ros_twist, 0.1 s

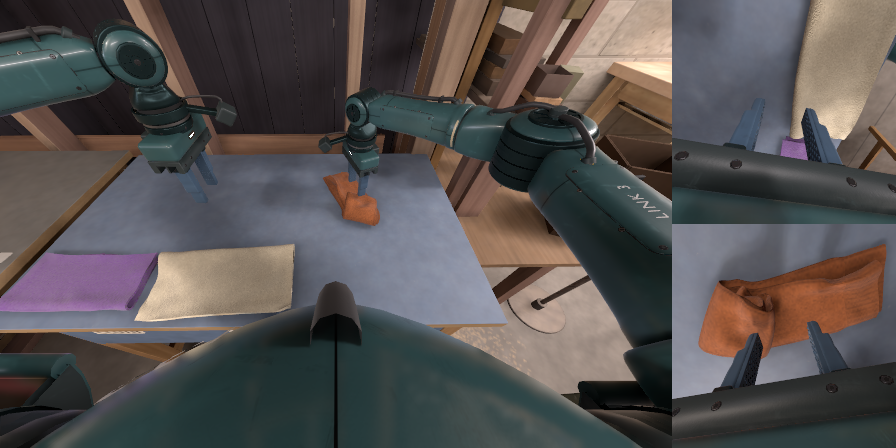R 592 -58 841, 4 0 -100, 93 37 3, 51. L 438 252 962, -1 1 -100, -100 0 1, 42. Base. Head 0 50. Camera 107 0 1247, 64 0 -77, 0 -100 0

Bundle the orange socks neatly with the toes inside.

right_twist: {linear: {x: -0.160, y: -0.015, z: 0.053}, angular: {x: -0.04, y: -0.22, z: -0.92}}
right_gripper: {position: 0.070}
left_twist: {linear: {x: 0.000, y: 0.000, z: 0.000}, angular: {x: 0.00, y: 0.00, z: 0.00}}
left_gripper: {position: 0.042}
cmd_vel: {linear: {x: 0.000, y: 0.000}, angular: {z: 0.00}}
head: {pan: 0.00, tilt: 0.00}
